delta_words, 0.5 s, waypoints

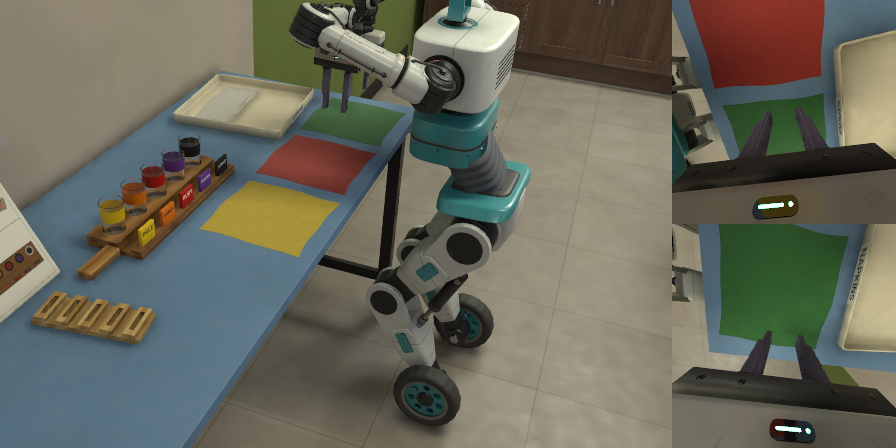R 102 872 2110, -4 100 1, -93 -4 35, 44. L 35 872 1932, -4 100 1, -94 -4 35, 44. Base. Camera 961, 2 55 83, 100 -4 0

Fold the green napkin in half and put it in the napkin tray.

R right 28 down 55 away 3 tipnear 1 cw 1 tipright 2 L right 24 down 53 away 4 tipright 1 B500500500
